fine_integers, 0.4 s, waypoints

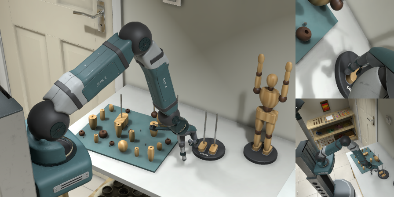R 611 8 34, 5 -25 -97, 94 35 -4, 55, tips 15 0 125, 15 95 125, 7 44 74. Camera -395 -1052 1194, 51 67 -54, 80 -60 0
61109,786,3407,16720,24212,-2663,5457,1536,-44,12453,1507,9460,12535,655,4364,7441

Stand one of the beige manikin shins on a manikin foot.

60967,909,5677,16505,24368,-2661,5440,1544,-33,12456,1524,9421,12543,656,4366,7454
